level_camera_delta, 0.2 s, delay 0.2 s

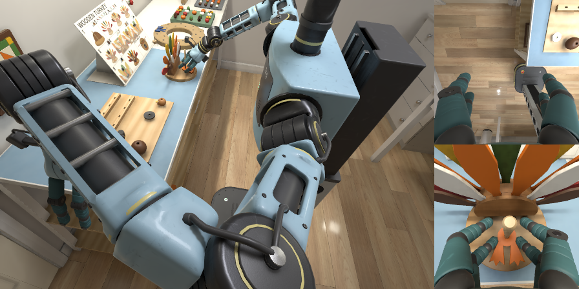R -110 642 1072, -63 77 12, 16 -2 99, 42, tips 19 -29 131, 19 29 131, -19 23 131, -19 -22 132. L -196 395 223, 0 100 0, 15 0 99, 112, tips 19 66 131, 19 -66 131, -19 -66 131, -19 66 131. Base. Camera 1468, 6 75 65, 100 -8 0

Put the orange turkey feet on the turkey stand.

R513463497500500500527t500487500i500513500m500518500r500480500 L500500500 B500500500
